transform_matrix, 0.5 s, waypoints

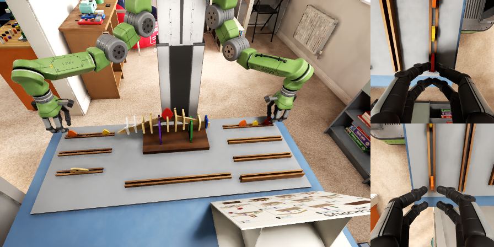R 404 -537 83, 0 0 -100, 100 0 0, 17, tips 18 -17 147, 18 17 147, -18 16 147, -18 -17 147. L 407 393 60, 0 0 -100, -100 0 0, 2, tips 18 9 147, 18 -9 147, -18 -6 147, -18 7 147. Base. Camera 987 -115 698, -67 10 -74, 11 99 4
right matrix: 0.000 1.000 0.003 0.404 1.000 0.000 -0.001 -0.537 -0.001 0.003 -1.000 0.083; gripper: 0.017; thumb: 0.018 -0.017 0.147; index: 0.018 0.017 0.147; middle: -0.018 0.016 0.147; ring: -0.018 -0.017 0.147
left matrix: -0.003 -1.000 -0.002 0.407 -1.000 0.003 -0.001 0.393 0.001 0.002 -1.000 0.060; gripper: 0.002; thumb: 0.018 0.009 0.147; index: 0.018 -0.009 0.147; middle: -0.018 -0.006 0.147; ring: -0.018 0.007 0.147
base: 0.000 0.000 0.000

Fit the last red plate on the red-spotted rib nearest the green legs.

right matrix: -0.001 1.000 0.003 0.404 1.000 0.001 -0.001 -0.537 -0.001 0.003 -1.000 0.083; gripper: 0.018; middle: -0.018 0.017 0.146; ring: -0.018 -0.017 0.146
left matrix: 0.006 -1.000 0.011 0.423 -1.000 -0.006 0.003 0.367 -0.003 -0.011 -1.000 0.091; gripper: 0.000; thumb: 0.019 -0.019 0.130; index: 0.018 0.030 0.120; middle: -0.018 0.031 0.119; ring: -0.018 -0.029 0.120
